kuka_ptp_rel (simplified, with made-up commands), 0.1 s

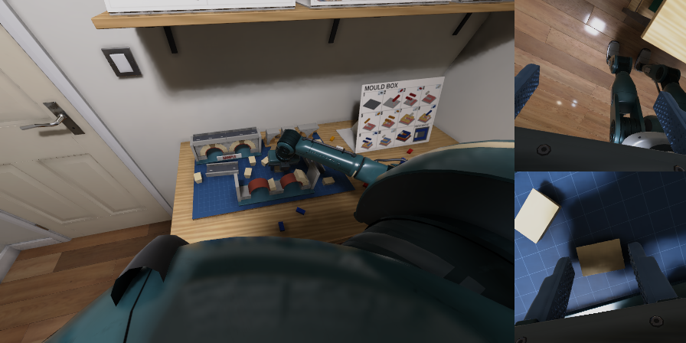R joints 26 48 -40 98 37 -78 55, 486 -332 862, 30 -12 -95, -37 -93 0, 53. L joints 147 75 -121 130 -64 101 -127, 300 301 1193, 0 0 -100, 0 -100 0, 110. Torso joints 486. Base. Head -26 50. Camera 98 -34 1409, 57 -28 -77, -44 -90 0

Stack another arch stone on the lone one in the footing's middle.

R: PTP_REL {A1 -0.08, A2 -0.18, A3 -0.10, A4 -0.39, A5 -0.18, A6 0.34, A7 -0.07}
